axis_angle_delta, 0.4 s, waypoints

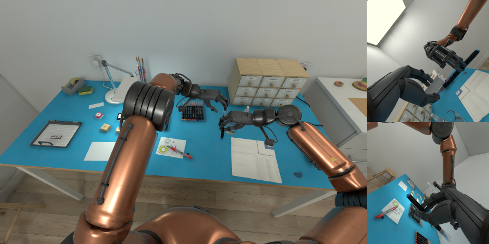R 454 -122 972, 10 52 -85, 12 84 53, 6, tips 12 29 104, 20 47 105, 5 48 105, -8 37 47. L 537 -112 996, -7 -61 -79, 12 78 -61, 26, tips 13 -20 105, 20 -59 105, 5 -59 106, -8 -34 55. Camera 58 6 1459, 65 5 -76, 8 -100 0

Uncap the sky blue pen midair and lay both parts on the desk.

right gripper: 0.0; thumb: 0.1 1.0 -0.3; index: 0.0 -0.4 -0.2; middle: 0.0 -0.4 -0.2; ring: 0.0 0.0 0.0
left position: 0.3 -1.8 -2.3; rotation: 0.08 -0.68 0.73 0.7; gripper: 2.4; thumb: 0.0 -0.1 0.0; index: 0.0 0.1 0.0; middle: 0.0 0.2 0.0; ring: 0.0 0.0 0.0
